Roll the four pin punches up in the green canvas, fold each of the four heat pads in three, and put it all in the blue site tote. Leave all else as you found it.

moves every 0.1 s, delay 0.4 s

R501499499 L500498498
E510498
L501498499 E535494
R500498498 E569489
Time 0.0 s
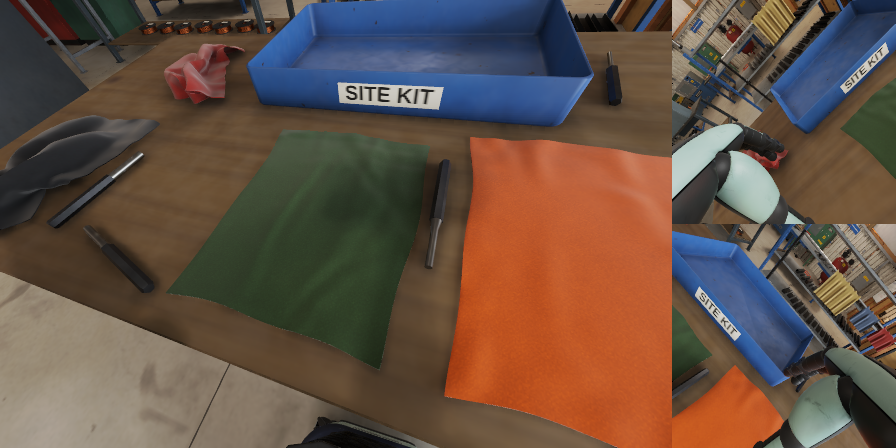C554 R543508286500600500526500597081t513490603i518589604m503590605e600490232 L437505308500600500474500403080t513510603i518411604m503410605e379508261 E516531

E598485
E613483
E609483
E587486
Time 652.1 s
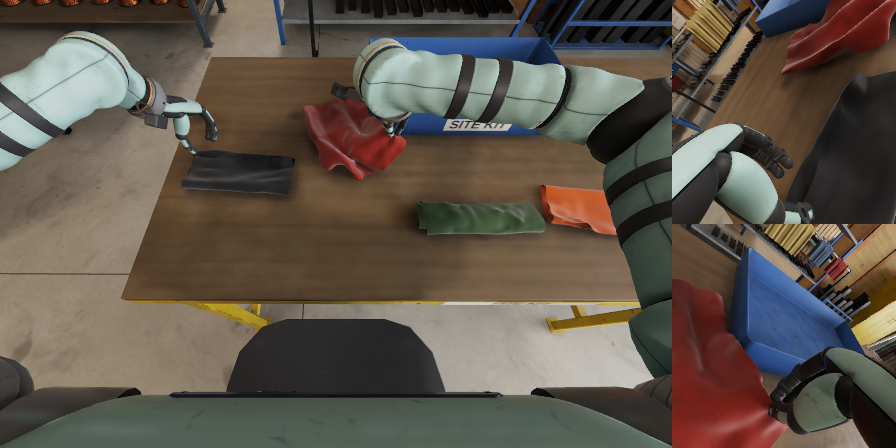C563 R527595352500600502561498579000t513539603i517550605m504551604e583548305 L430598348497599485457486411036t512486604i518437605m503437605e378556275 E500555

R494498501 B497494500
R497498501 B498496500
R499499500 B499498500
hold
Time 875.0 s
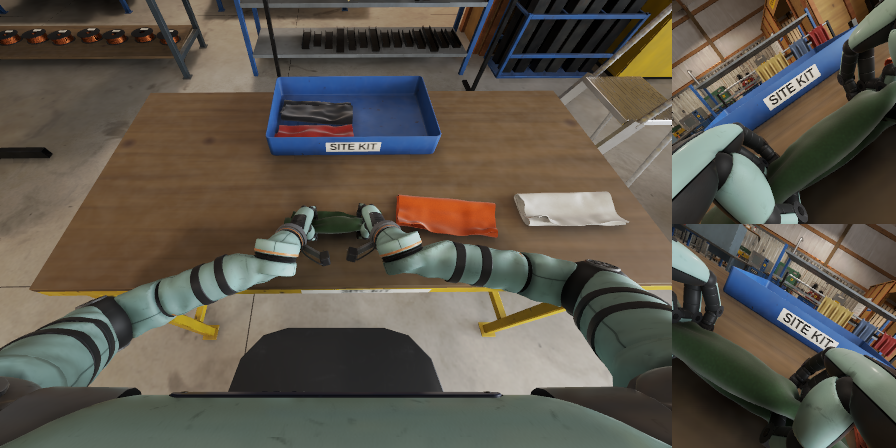C559 R513635332471592526501474596006t515527588i515555591m506537557e597596278 L487636332526592528499530404005t514474591i515450589m506462550e406607268 E500555

R499499500498500500500i501494498 L500496500497500499500t503482489i502511494
R499499500497500499500t500505499i501494498 L500496500497500500500
R499498500497500499500t500506499i500494498m500500499 L500495500497500499500t503481489i502512493e500498506
R499497500498501500500i501493497e499497506 L500494499497500499500e499497506
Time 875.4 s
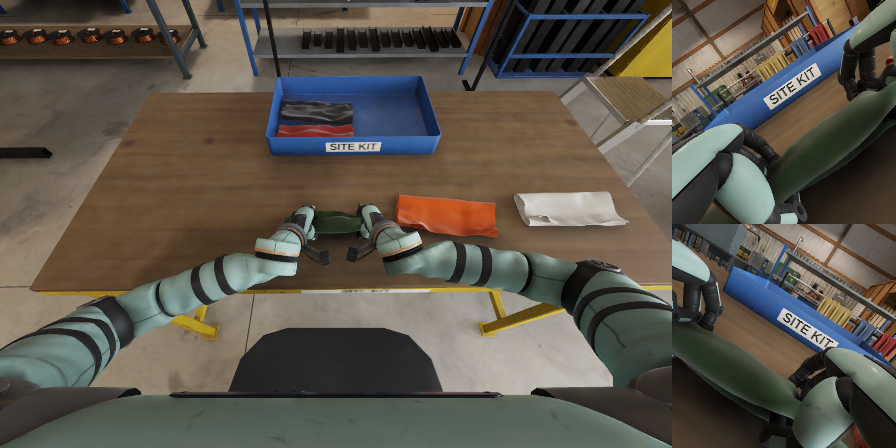C559 R513635332471592525501474597006t515527589i515555591m506537558e597596278 L487636332526593528500529404005t514474592i515451590m506462550e407607268 E500555

R499497500498501500500t501507498i501493497 L500494499497499499500
R500497500497500499500t501508497i501492496m500500499 L501494499497499499500t504481488i500512493
R500496499497500499500t501509496i501492496 L501495499497500500500
R499496499i502491496m500500499 L501494499497500499500
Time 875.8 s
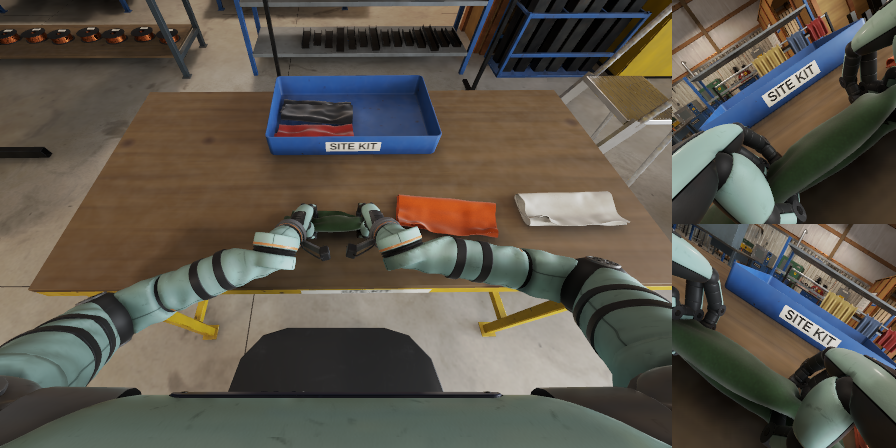C559 R513635331472594521501478598005t515528589i515553591m506537557e597595278 L487635331526594523500524403004t513474592i517451590m506462550e406606269 E500555

R499497499498500500500t501510496m500500499 L500494499498500499500t504480488
Ri502490495 Li503512492
Rt502511496i502489495m500500498
Rt502511495i502488494
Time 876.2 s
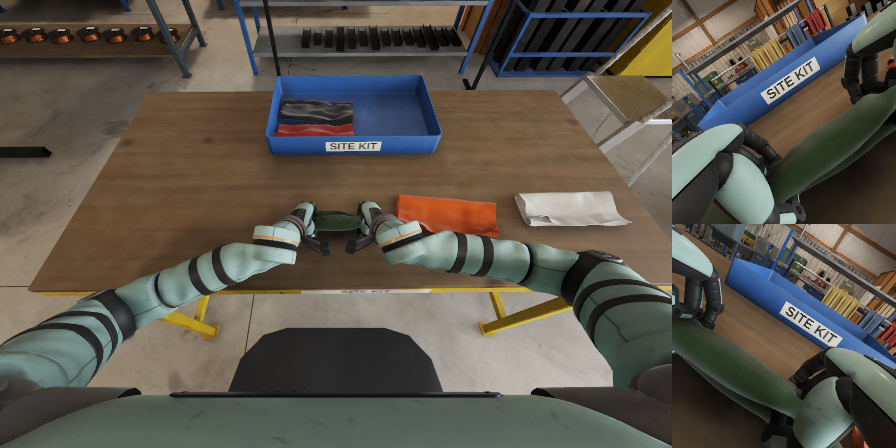C559 R513634331473595518502482598004t515528589i515552591m506537556e597593280 L487634331526595519501520402003t513473592i515452591m506462550e407606270 E500555

Rt502512495
Rt502513494i502487493
Rm500500499
Rt502514493i501486492
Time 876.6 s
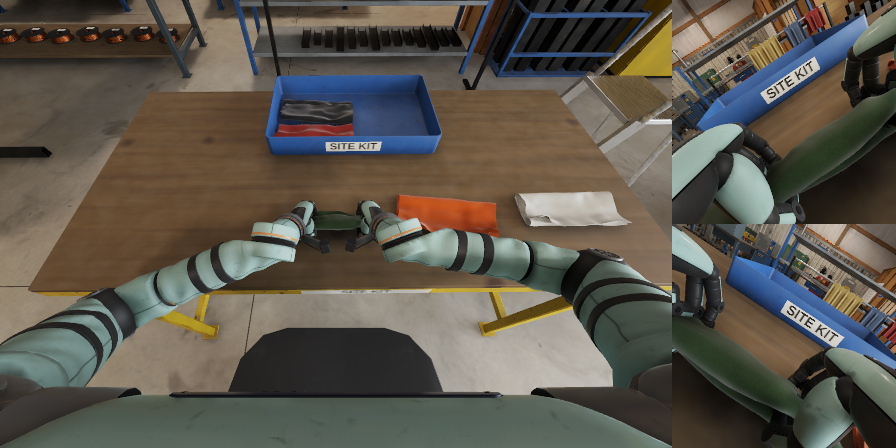C559 R513634331473595516502484599004t515529589i516552591m505538555e597593281 L487633331527595518501518402003t512473593i515452591m506462550e407605270 E500555

Rm500500499
Rt502513494
Ri502489494
Rt502513493
